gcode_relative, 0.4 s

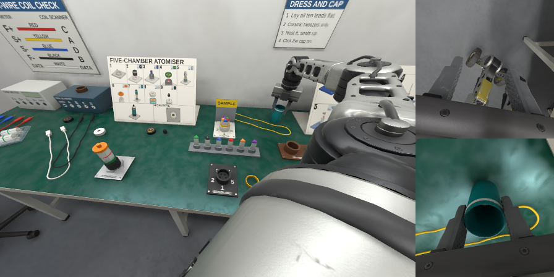R 277 -722 59, 0 0 -100, -97 -25 0, 44. L 332 333 211, -1 0 -100, 43 -91 0, 57. Base. Head -44 44. Camera 99 -57 439, 52 -50 -70, -70 -72 0

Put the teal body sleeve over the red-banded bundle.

T1 G91 G1 X1.0 Y1.5 Z49.3 A0.0 B0.0 C0.0 S34.3
